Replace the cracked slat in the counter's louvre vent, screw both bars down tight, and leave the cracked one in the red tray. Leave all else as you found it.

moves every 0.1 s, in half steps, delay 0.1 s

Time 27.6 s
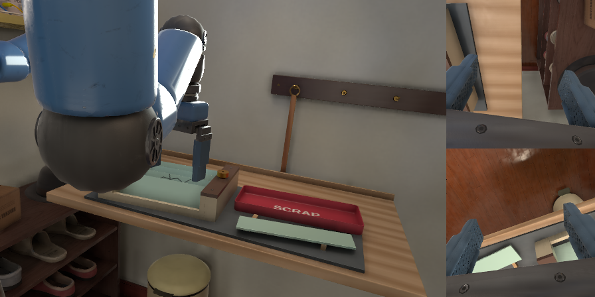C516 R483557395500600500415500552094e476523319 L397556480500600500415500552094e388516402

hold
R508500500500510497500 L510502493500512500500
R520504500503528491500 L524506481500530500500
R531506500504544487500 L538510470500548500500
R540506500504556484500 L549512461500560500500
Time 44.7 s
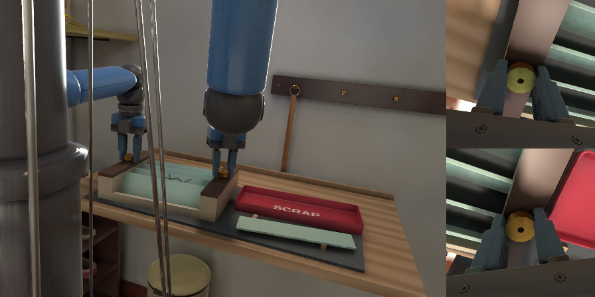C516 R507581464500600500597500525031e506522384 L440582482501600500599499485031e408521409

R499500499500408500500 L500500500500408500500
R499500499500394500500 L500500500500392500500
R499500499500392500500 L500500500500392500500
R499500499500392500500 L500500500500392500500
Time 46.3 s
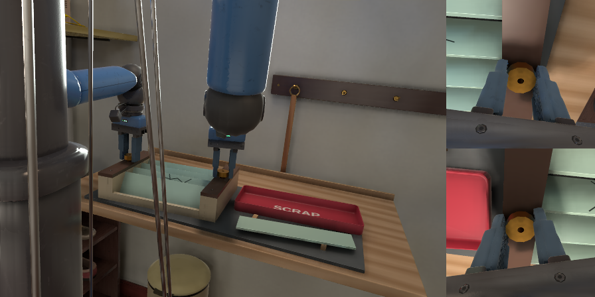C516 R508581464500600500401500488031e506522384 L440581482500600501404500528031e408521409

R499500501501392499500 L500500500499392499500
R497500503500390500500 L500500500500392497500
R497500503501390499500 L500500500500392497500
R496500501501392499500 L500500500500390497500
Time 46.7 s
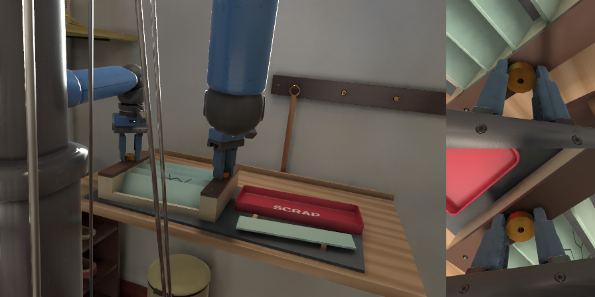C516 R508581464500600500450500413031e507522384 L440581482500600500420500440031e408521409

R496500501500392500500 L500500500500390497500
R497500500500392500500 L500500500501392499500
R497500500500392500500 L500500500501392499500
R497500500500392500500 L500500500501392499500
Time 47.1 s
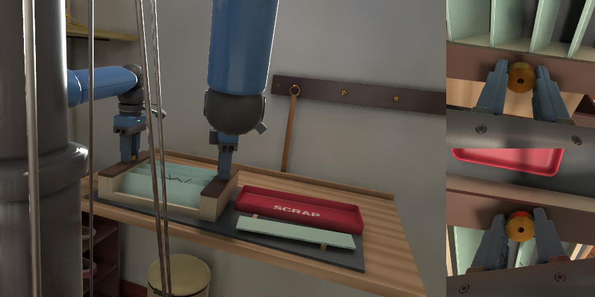C516 R508581464500600500529500404031e506522384 L440581482500600500490500400031e408521409

R496500499500392500500 L500500500501392499500
R496500499500392500500 L500500500500392500500
R496500499500398500510 L500500500500400500510
R497500497500436500507 L500500500500438500508
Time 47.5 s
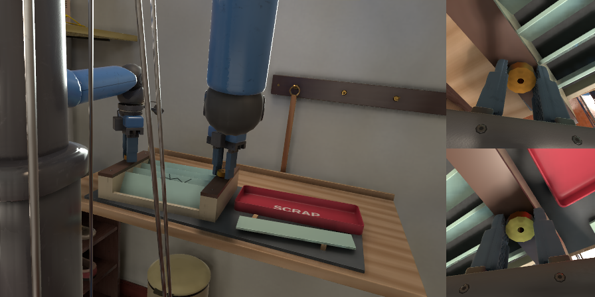C516 R508581464500600500585500447031e506522384 L440581482500600500558500419031e408521409

L500500500500478500500
hold
R500500500500508500500 L500498500500508500500
R500500500500546500500 L500498500500546500500
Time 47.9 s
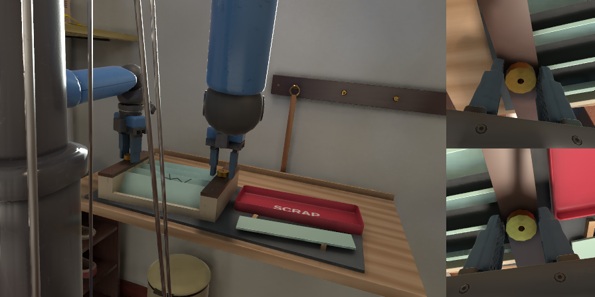C516 R507581464500600500596500472038e506522384 L440581482500600500578500437039e408521409

R501500501500586500500 L500500500500586500500
R500500500500604500500 L500500500500604500500
R500500500500608500500 L500500500501608499500
R500500500500608500500 L499500499501610499500
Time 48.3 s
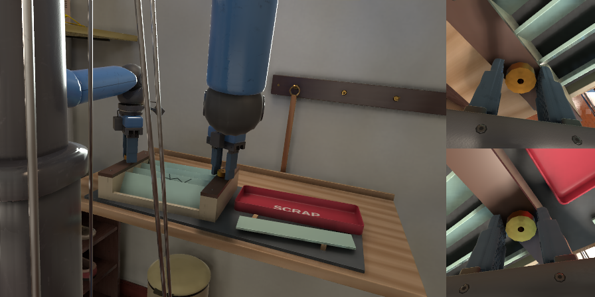C516 R507581464500600500561500421038e506522384 L440581482500600500525500403039e408521409

R500498500500608500500 L499500499500608500500
R500498500500608500500 L500498500501608501500
R500500500500608500500 L500498500501608501500
R500500500500608500500 L500500500500608500500
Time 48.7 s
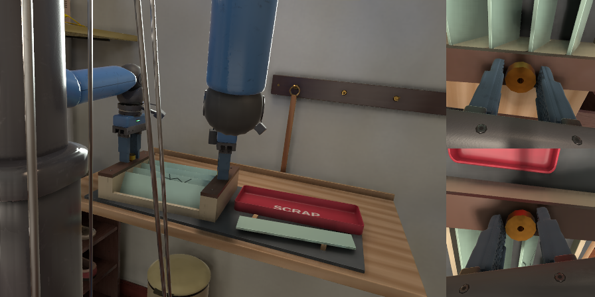C516 R507581464500600500483500401038e506522384 L440581482500600500446501416039e408521408

R500500500500608500500 L500500500500608500500
R499500499500608500500 L500500500500608500500
R499500499500608500500 L500500500500608500500
R500498500500608500500 L500500500500608500500
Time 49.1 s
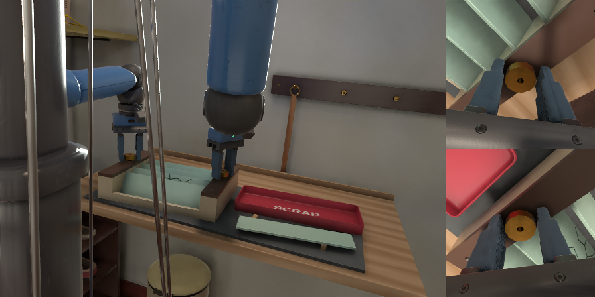C516 R507581464500600500416500446038e506522384 L440581482501600500402501483039e408521409

R500498500500608500500 L500500500501608501500
R500500500500608500500 L500500500501608501500
R500500500500608500500 L501498499500608500500
R500500500500608500500 L499498499500608500500
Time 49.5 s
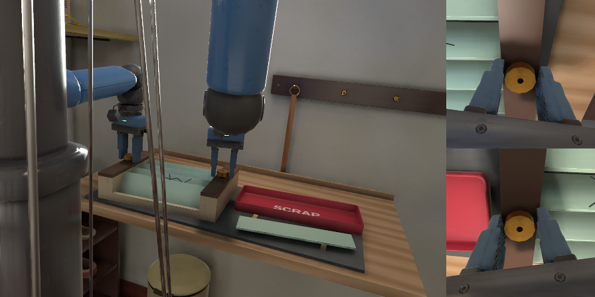C516 R507581464500600500403500524038e506522384 L440581482500600500420500560039e408521409

R500500500500608500500 L500500500500608500500
R500500500501608501500 L500500500500608500500
R500498500501608501500 L500500500501608501500
R500498500500608500500 L500500500501608501500
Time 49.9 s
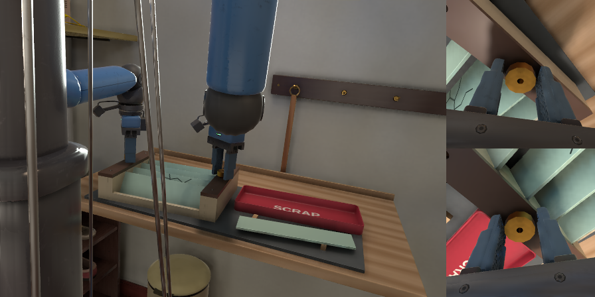C516 R507581464500600500443500582038e506522384 L440581482501600500479500598039e408521409

R500500500500608500500 L501500499500608500500
R499500499500608500500 L500498500500608500500
R500500497500608500500 L500498500500608500500
R500500500500608500500 L500500500500608500500
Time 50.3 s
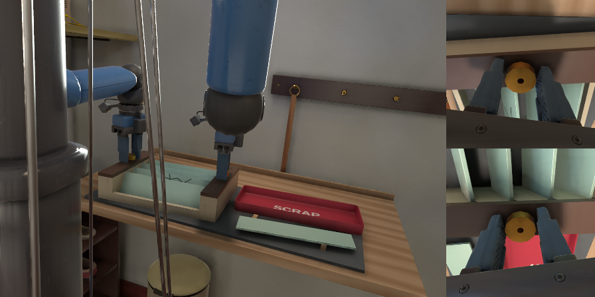C516 R507581464500600500531500595038e506522384 L440581482500600500566500575039e408521409

R500500500500608500500 L499500499500608500500
R500498500500608500500 L500500500500608500500
R500498500500602500500 L500500500500602500500
R500500500500564500500 L500498500501562499500
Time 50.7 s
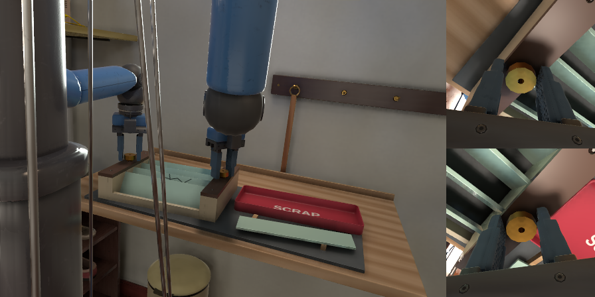C516 R507581464500600500591500542038e506522384 L440581482500600500600500504039e408521409

L500498500501520499500
L500500500500504500500
R500498500500500500462 L499500499500500500461
hold
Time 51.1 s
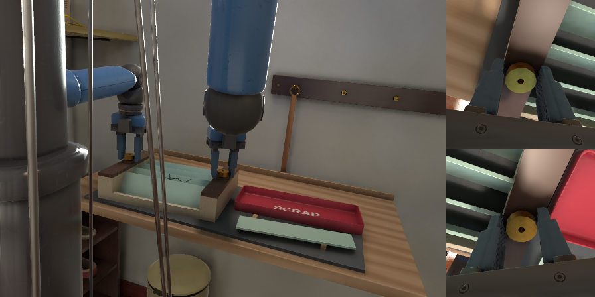C516 R507581464500600500597500525038e506522384 L440581482501600500599499485039e408521409

R500500500 L500500500
hold
hold
hold
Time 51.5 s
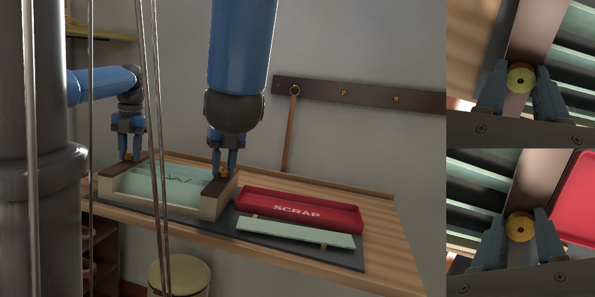C516 R507581464500600500597500525031e506522384 L440581482501600500599499485031e408521409

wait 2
R499500499500454500500 L500500500500454500500
R499500499500408500500 L500500500500410500500
R499500499500392500500 L500500500500394500500
R499500499500392500500 L500500500500392500500
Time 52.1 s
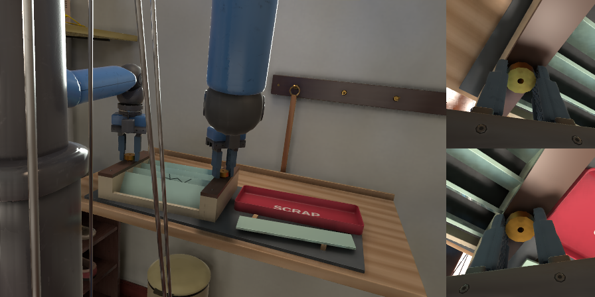C516 R507581464500600500577500564031e506522384 L440581482501600500596499529031e408521408

R499500499500392500500 L500500500499392501500
R500500500500392500500 L500500500500392500500
R500500500500392500500 L500500500500392500500
R500500500500392500500 L500500500499392499500
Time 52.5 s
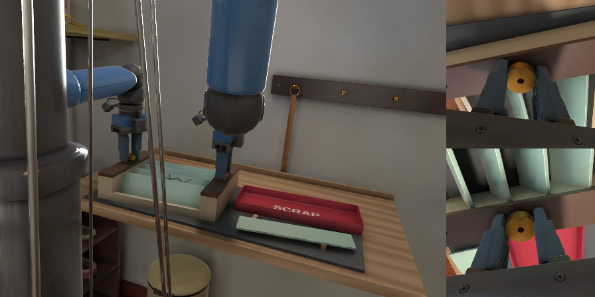C516 R507581464500600500506500600031e506522384 L440581482500600500544500590031e408521409

R500500500500392500500 L500500500499392499500
R500500500500390500500 L500500500500392500500
R500500500500392500500 L500500500500392500500
R500500500500392500500 L500500500499392499500
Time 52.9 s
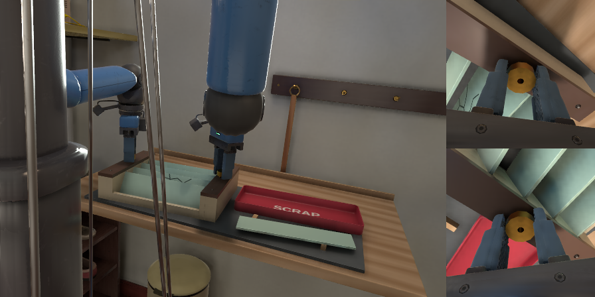C516 R507581464500600500438500579031e506522384 L440581482500600500474500597031e408521409

R499500501500392500500 L500500500499392499500
R499500501500392500500 L500500500500392500500
R499500501500392500500 L500500500499392499500
R499500501500392500500 L500500500499392499500
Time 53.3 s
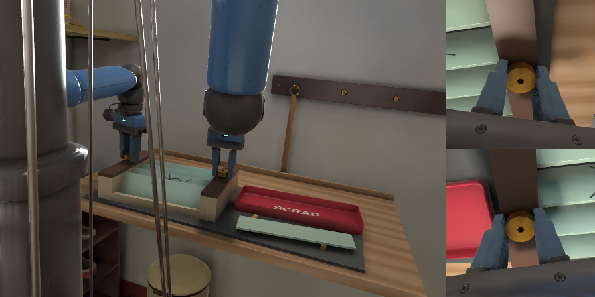C516 R507581464500600500400500498031e506522384 L440581482500600500407500538031e408521409

R499500501500392500500 L500500500499390499500
R499500501501392499500 L500500500499392499500
R499500501501392499500 L500500500500392500500
R499500501500392500500 L500500500501392499500
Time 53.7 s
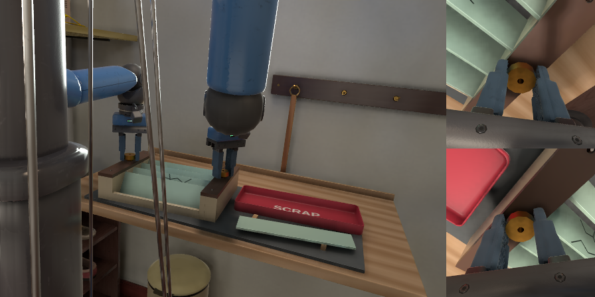C516 R508581464500600500433500426031e506522384 L440581482500600500409500458031e408521409

R497500500500392500500 L500500500501392499500
R497500500501390499500 L500500500500392500500
R497500500500390500500 L500500500501390499500
R497500500500392500500 L500500500501390499500
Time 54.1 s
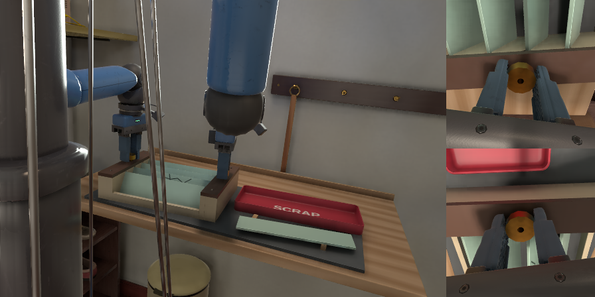C516 R508581464500600500509500400031e506522384 L440581482500600500470500405031e408521409

R497500500500392500500 L500500500500392500500
R497500500500392500500 L500500500501392499500
R497500500500392500500 L500500500501392499500
R497500500500400500510 L500500500500400500510
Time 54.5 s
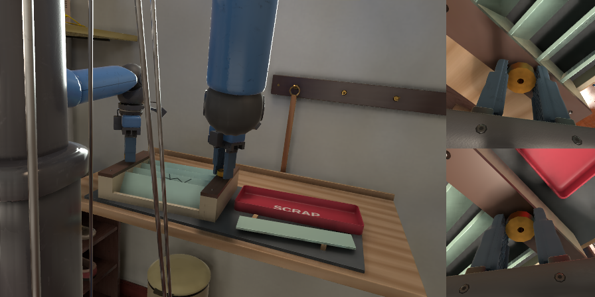C516 R508581464500600500579500439031e506522384 L440581482500600500550500413031e408521409

R499500499500436500507 L500500500500438500508
hold
hold
L500498500500500500500
